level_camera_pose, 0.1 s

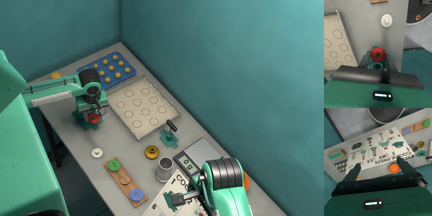R 190 884 332, 0 100 0, -49 0 87, 110. L -158 1161 800, 0 100 0, -93 0 -36, 44. Base. Camera 1281, 8 80 59, 100 -9 0
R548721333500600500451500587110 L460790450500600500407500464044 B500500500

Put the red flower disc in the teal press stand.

R547721333500600500451500587110 L454790460500600500407499464035
